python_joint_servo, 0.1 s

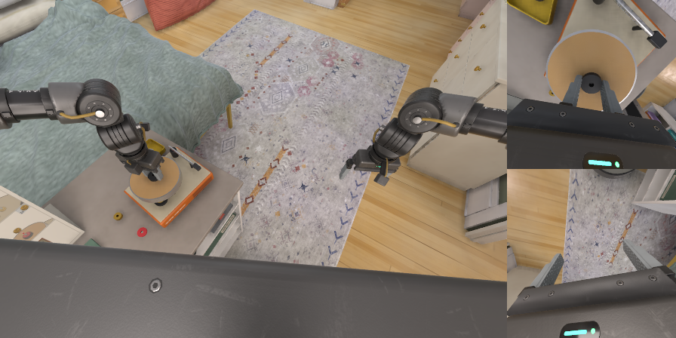R joints 78 44 -102 100 -70 -12 145, 482 -299 136, 1 -1 -100, 0 100 -1, 110. L joints 81 52 -106 113 -71 -15 -43, 429 371 136, 0 0 -100, -21 -98 0, 35. Torso joints 852. Base. Camera 117 37 754, 51 2 -86, 8 -100 2
right.servo_j([1.361, 0.771, -1.780, 1.748, -1.230, -0.206, 2.527])
right.gripper.move(0.110)
left.servo_j([1.415, 0.900, -1.857, 1.965, -1.243, -0.256, -0.745])
left.gripper.move(0.035)
torso.move(0.852)
base.move(0.000, 0.000, 0.000)

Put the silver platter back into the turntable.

right.servo_j([1.361, 0.772, -1.780, 1.749, -1.229, -0.207, 2.526])
left.servo_j([1.412, 0.900, -1.858, 1.964, -1.241, -0.260, -0.747])
left.gripper.move(0.025)
